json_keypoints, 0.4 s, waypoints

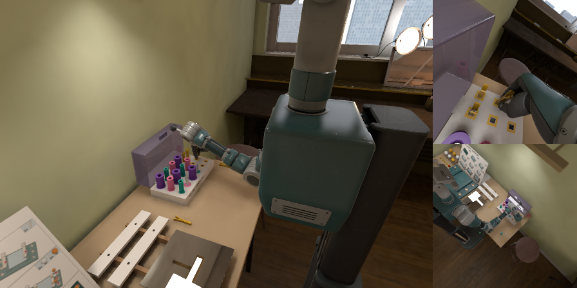R 501 -426 69, 15 -5 -99, -11 -99 3, 0, tips 15 37 124, 16 55 126, 7 45 63, -10 42 56, -22 42 50. Base. Camera 66 455 687, 31 -81 -49, -94 -35 -1
{"arm": {"points": [483.6, -420.6, 187.5, 502.6, -416.1, 68.7, 500.3, -435.9, 69.3], "thumb": [15.1, 36.5, 124.2], "index": [16.1, 54.8, 126.0], "middle": [6.6, 44.8, 62.9], "ring": [-10.0, 41.9, 56.1], "little": [-21.9, 42.0, 50.5]}, "base": [0.0, 0.0, 0.000]}

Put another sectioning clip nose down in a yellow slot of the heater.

{"arm": {"points": [484.1, -420.6, 181.2, 503.3, -416.2, 62.4, 500.9, -436.0, 63.0], "thumb": [16.4, 47.0, 121.3], "index": [17.6, 44.4, 122.4], "middle": [6.6, 44.7, 62.7], "ring": [-10.0, 42.5, 56.0], "little": [-21.5, 42.0, 50.3]}, "base": [-0.2, -0.1, 0.000]}
